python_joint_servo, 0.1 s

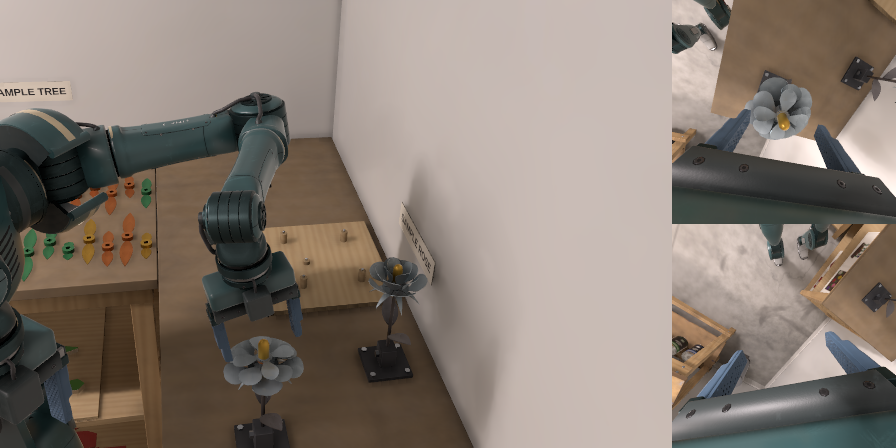R joints 127 41 -99 107 -59 97 -114, 387 -153 1241, 0 0 -100, 0 100 0, 110. L joints 101 48 -91 114 -89 98 -154, 429 205 1121, 11 13 -99, 62 77 17, 89. Torso joints 484. Base. Camera 825 -409 1800, -36 75 -55, 88 47 6
right.servo_j([2.209, 0.713, -1.724, 1.869, -1.034, 1.689, -1.991])
right.gripper.move(0.110)
left.servo_j([1.766, 0.832, -1.580, 1.985, -1.547, 1.714, -2.682])
left.gripper.move(0.089)
torso.move(0.484)
base.move(0.000, 0.000, 0.000)

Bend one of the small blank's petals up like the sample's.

left.servo_j([1.847, 0.737, -1.702, 2.112, -1.733, 1.779, -2.532])
left.gripper.move(0.110)
